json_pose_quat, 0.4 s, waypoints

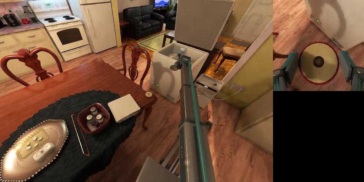R 1033 358 283, 52 35 -78, 56 -83 0, 70. Base. Camera 22 212 907, 58 36 -73, 53 -84 0
{"arm": {"position": [1.033, 0.358, 0.283], "rotation": [0.096, -0.901, -0.278, -0.319], "gripper": 0.070}, "base": [0.000, 0.000, 0.000]}

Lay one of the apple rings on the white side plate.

{"arm": {"position": [1.034, 0.358, 0.282], "rotation": [0.097, -0.901, -0.278, -0.319], "gripper": 0.067}, "base": [0.113, -0.027, 0.081]}
